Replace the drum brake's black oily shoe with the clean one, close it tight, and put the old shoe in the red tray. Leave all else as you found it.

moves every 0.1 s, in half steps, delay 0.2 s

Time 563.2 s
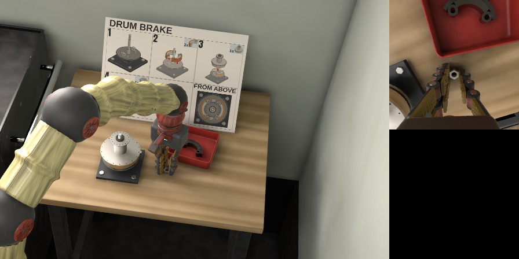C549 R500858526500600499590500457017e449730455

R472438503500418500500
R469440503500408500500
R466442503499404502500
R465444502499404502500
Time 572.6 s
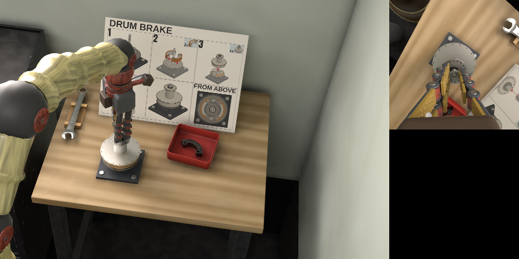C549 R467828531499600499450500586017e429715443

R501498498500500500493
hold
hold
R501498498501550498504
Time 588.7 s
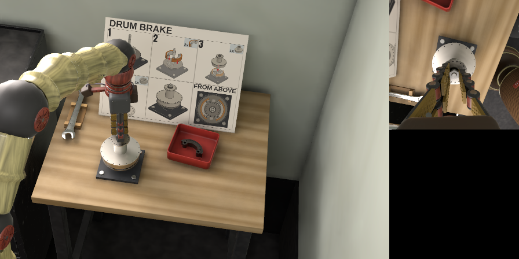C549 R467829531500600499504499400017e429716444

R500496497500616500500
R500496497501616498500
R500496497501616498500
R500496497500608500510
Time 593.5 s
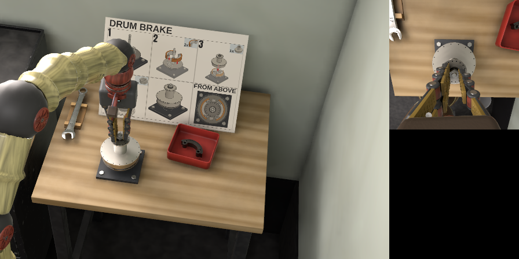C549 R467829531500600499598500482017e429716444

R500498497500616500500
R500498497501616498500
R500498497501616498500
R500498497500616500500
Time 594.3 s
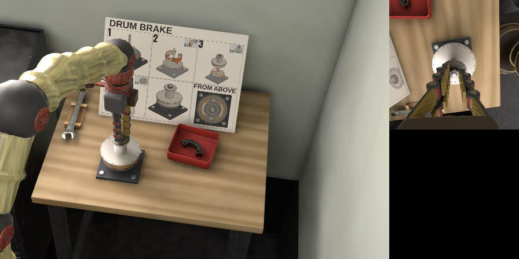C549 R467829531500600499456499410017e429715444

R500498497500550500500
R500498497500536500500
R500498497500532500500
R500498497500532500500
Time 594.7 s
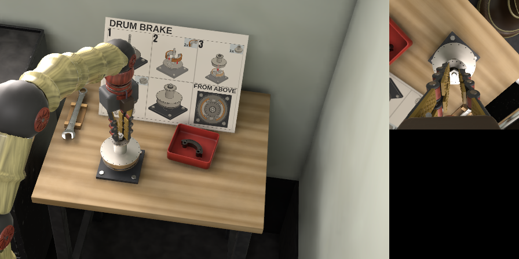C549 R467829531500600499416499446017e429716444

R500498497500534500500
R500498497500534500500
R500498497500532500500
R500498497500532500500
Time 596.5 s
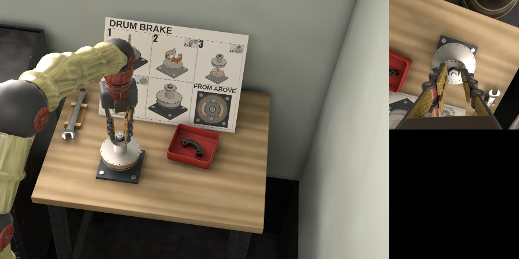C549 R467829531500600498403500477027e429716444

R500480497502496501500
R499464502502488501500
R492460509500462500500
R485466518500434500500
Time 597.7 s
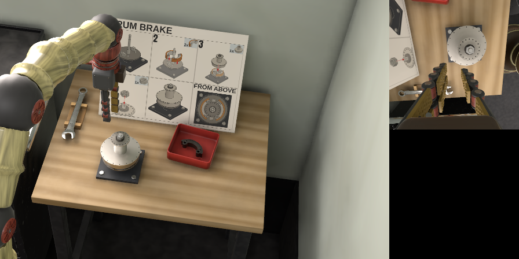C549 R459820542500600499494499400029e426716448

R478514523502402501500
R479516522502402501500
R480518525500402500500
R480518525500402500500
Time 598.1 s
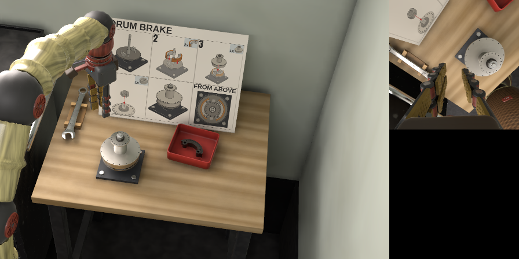C549 R453823549500600499570500428030e426719454

R480520525502402501500
R480520525502402501500
R479520522502402501500
R478520523502402501500
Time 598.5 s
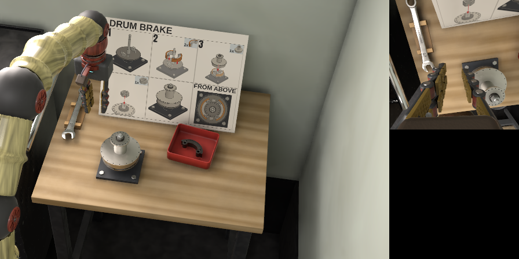C549 R449828554500600499599500485030e425721458

R480518525503402500500
R480518525503402500500
R480518525502402501500
R480518525502402501503
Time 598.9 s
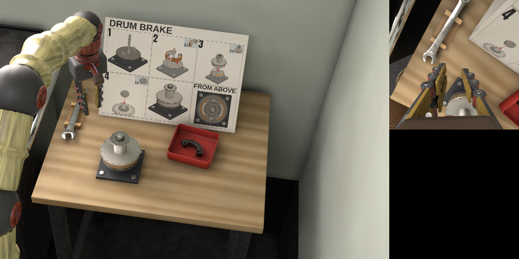C549 R444833561500600499578501563030e424726465

R480518525503402500500
R478518523503402500500
R478518523503402500500
R479520522500402500500
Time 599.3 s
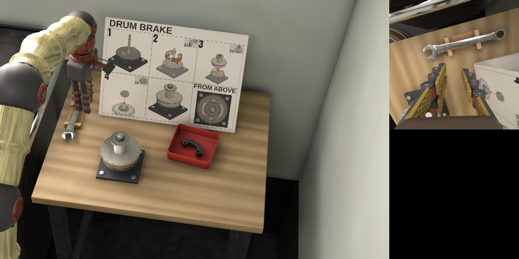C549 R439838567499600499515501599030e422730470

R481518523500402500500
R480520525502404501500
R480518525504406501500
R481516520503410500500
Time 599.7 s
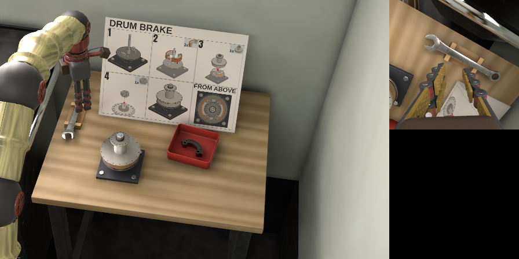C549 R435843572500600498452501588033e421734475

R484512516503424500500
R488510514502442501500
R494504508500466500500
hold
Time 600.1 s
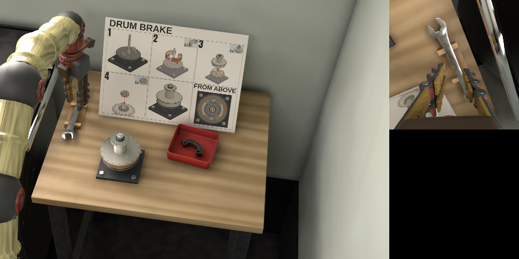C549 R431847577499600500408500540033e420738480

hold
hold
R501496496
R501500496502500501497
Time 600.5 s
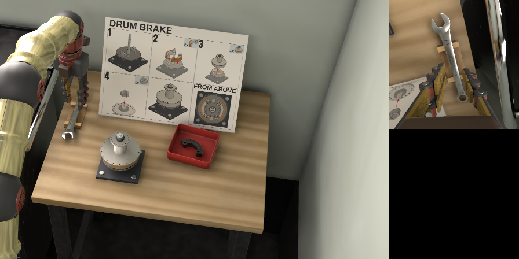C549 R431847578500600499406500535033e419739480

R501512496
R499524494500502500495
R499532494
R499532494
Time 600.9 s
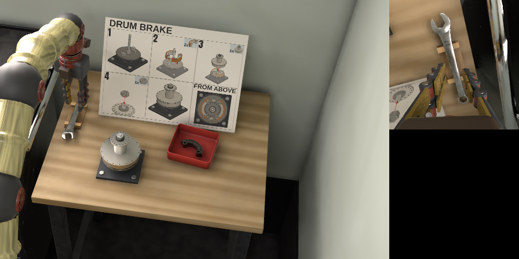C549 R431851577499600499406500535030e420740481

R501526496
R501520496
R500512497
hold
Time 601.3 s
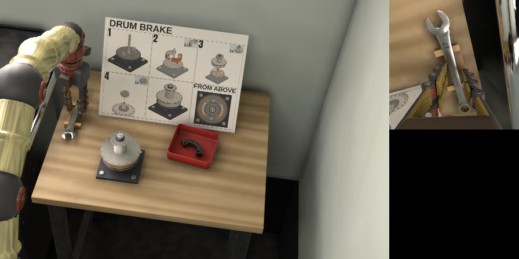C549 R431857577500600499407500536028e420742482

R500496497
R501494496500500500472
hold
R501496498
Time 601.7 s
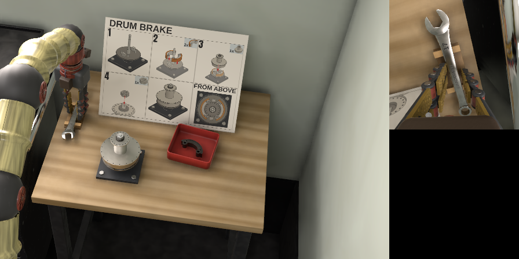C549 R430858577500600499407500536028e420742483

hold
hold
hold
hold
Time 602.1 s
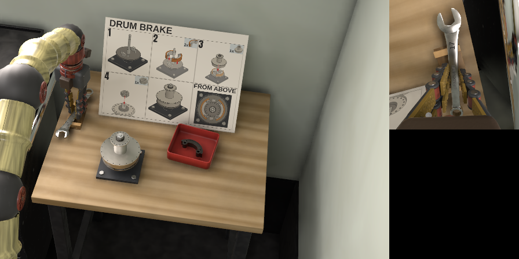C549 R431858577500600499407500536018e420742483

hold
hold
hold
R501478496
R499460492502502501500
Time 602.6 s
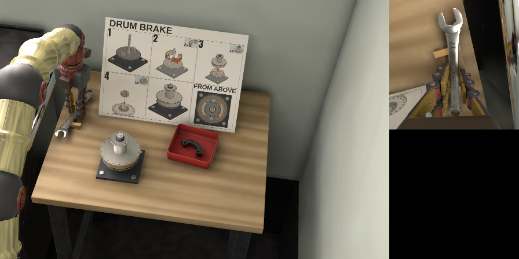C549 R431858577500600499407500536017e420742483

R496440471502506501500
R495430446500512500500
R493422427498516499500
R494424417497516500500
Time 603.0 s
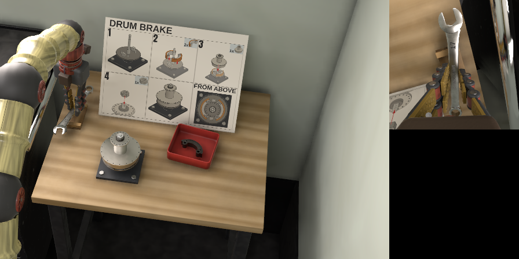C549 R430850573499600500408499539017e419734475

R505430413497518500500
R517436410496518499500
R529440409496518499500
R540444411497518500500
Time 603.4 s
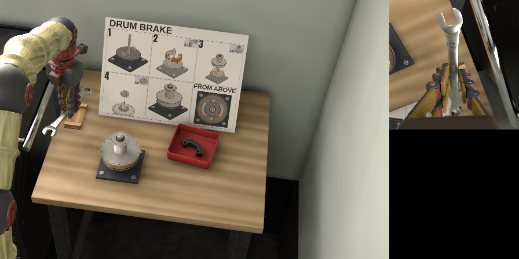C549 R430835555500600500414500551017e418721457

R549450410497520500500
R553452411497520497500
R554454410497518497500
R553460411497518497500
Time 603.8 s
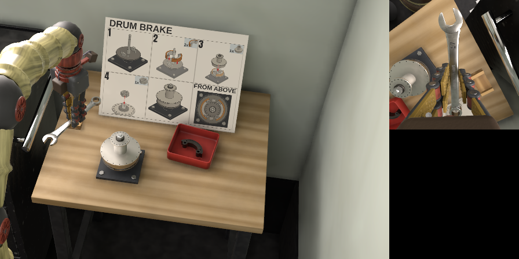C549 R437825539500600499420500561017e419714444

R548492420497516500500
R541524435497514500500
R525540461497510497500
R510534482
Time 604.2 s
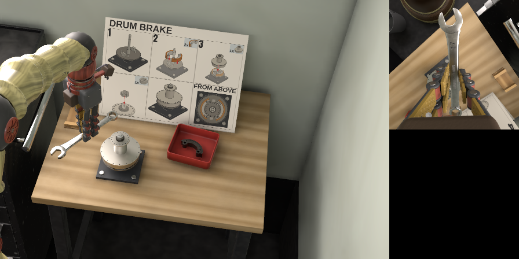C549 R448820519500600499430501571017e419709428

R502516494
R501502496
hold
hold
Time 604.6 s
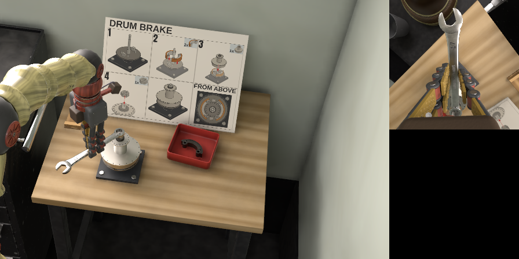C549 R450826516501600497432503573017e419709428

R503502497
R504506498
R501504498
R500500497502502501500
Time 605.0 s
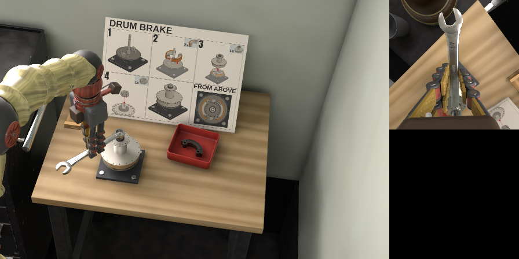C549 R451827515501600497432503573017e420710429

hold
R500498497
R501498498
hold
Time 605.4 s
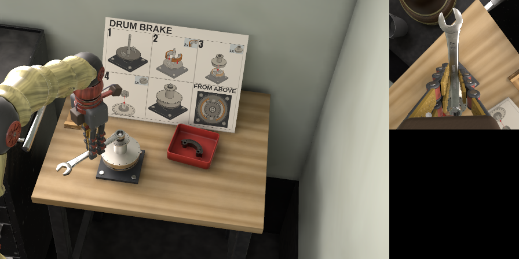C549 R451828516501600498433502574017e420710429

R503498497
hold
R502498494
hold
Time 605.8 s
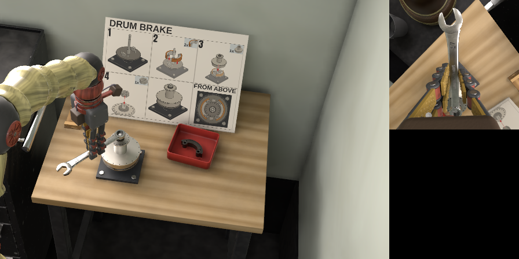C549 R451828516501600498433502574017e420710429

hold
R498498496
R500500497
R500504497
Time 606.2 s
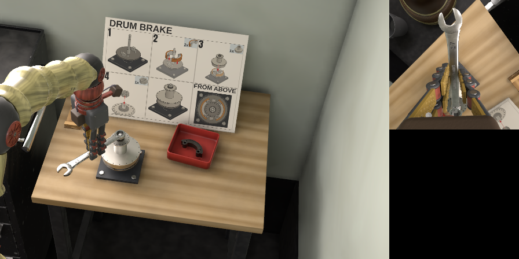C549 R451828516501600498432502574017e420710429

hold
hold
R501496496
hold
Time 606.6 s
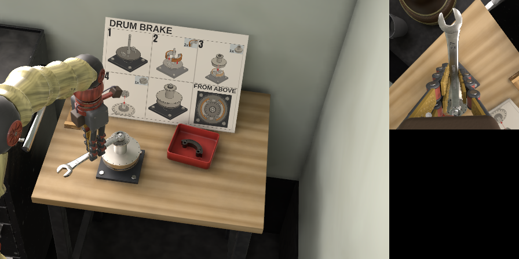C549 R451829516501600498432502574017e420710429

R500496497
R496496502498510499500
R491496508500522500500
R486496517500534500500
R482496524500544503500
R482496534500554503500
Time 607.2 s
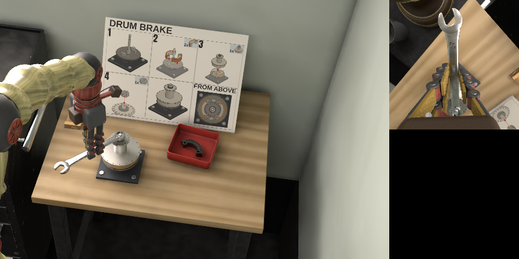C549 R449829518502600497444503583017e420711431

R484496541502562501500
R487496547502566501500
R493496549502566501500
R500498550503568500500
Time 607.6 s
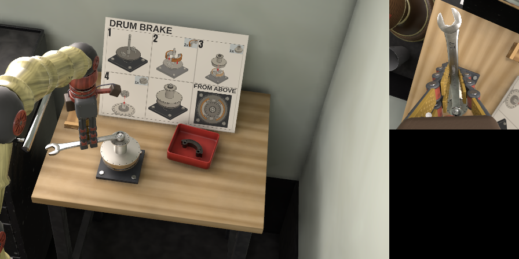C549 R446829525500600496477504597017e420712437

R506498549503568500500
R514496548504568501500
R520496548504570501500
R526496547504570498500
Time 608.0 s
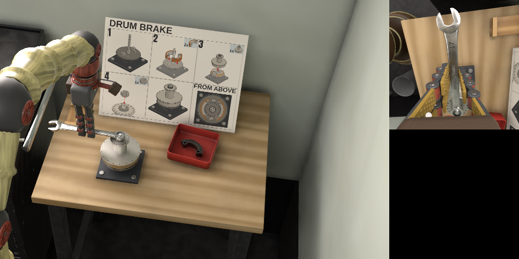C549 R446829537498600495530505595018e423716448

R533496545504570498500
R539496543504572498500
R546498538503572497500
R551498535504572495500
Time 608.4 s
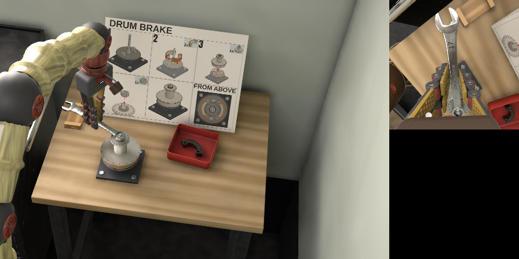C549 R451829545496600495571506570019e427720455

R558498530504572495500
R560496522504570495500
R564498517504570495500
R560498509504562493500
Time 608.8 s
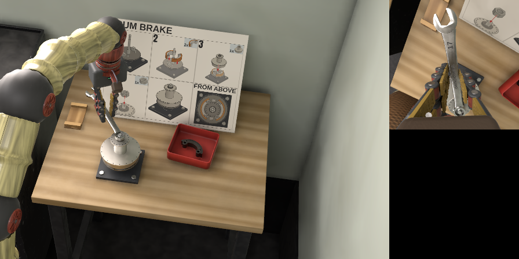C549 R458830550494600497594507535019e430723459

R556498502502552491500
R547498500501536493500
R538498498501522493500
R531498497501514493500
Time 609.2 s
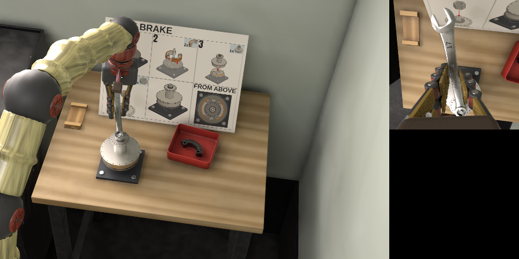C549 R465830552493600499600507497021e435725461

hold
hold
R535498495501518493500
R544498495501528493500
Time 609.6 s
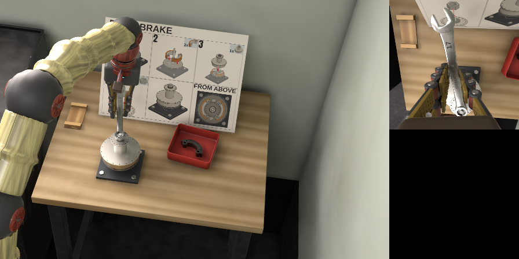C549 R466830552493600499600507495021e435725461

R549498491499534492500
R547498490499534492500
R542498491499524492500
hold
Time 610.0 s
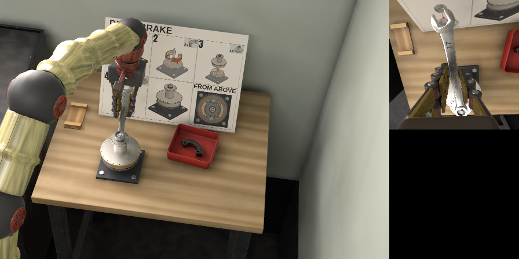C549 R469830552493600500598507480021e436725461

hold
hold
R522498492499500492500
R515498494499488492500
R504498495499478492500
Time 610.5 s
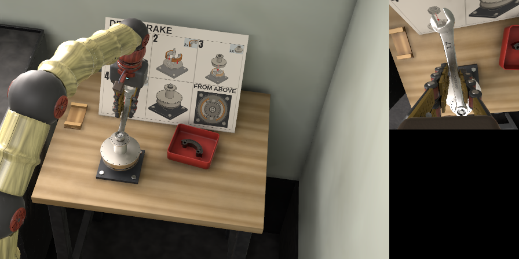C549 R470830552493600501597507476021e437725460

R493496496499472494500
R491496495499482494500
R495496493
hold
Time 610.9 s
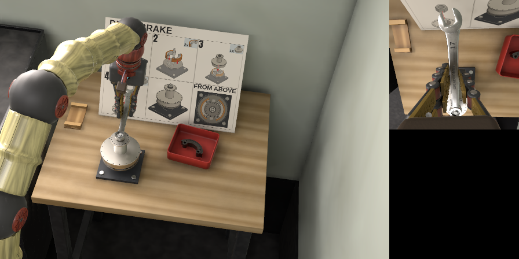C549 R470830553495600500600505492017e435725460

hold
R499488494500498500500
R499480494
R499468494500498500500
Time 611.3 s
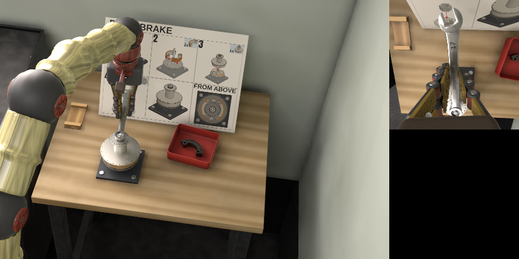C549 R469830553497600500600503495017e434724460

R497462495500492500500
R486464498503466500500
R473474498503440500500
R464484499501420498500
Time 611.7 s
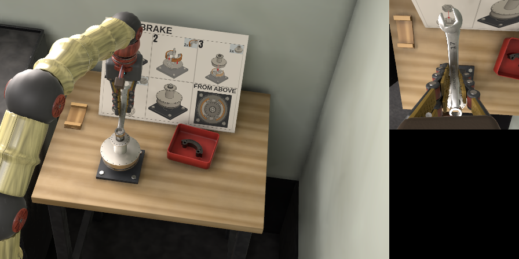C549 R468824552497600500600503501017e433722458

R462488499501412498500
R459490499501408498500
R459490499503408500500
R457496501503408500500
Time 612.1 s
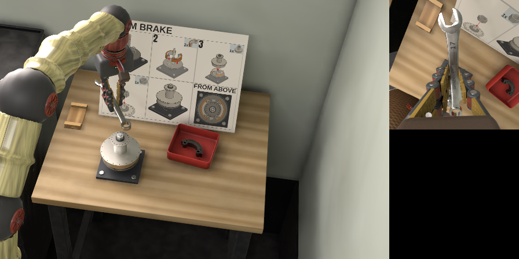C549 R461821553498600499586502550017e430721457

R456504503501408498500
R455516507501408498500
R453528513503406500500
R452542517502406501500
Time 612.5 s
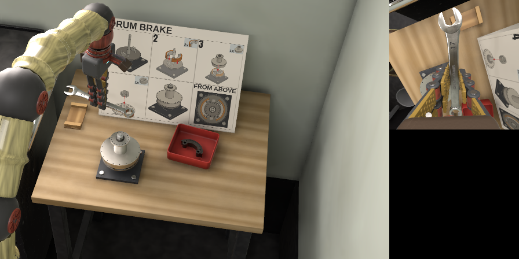C549 R452821554499600499534501594017e426720457

R449552520502408501500
R450556523502408501500
R450556523503408500500
R452558530503410500500
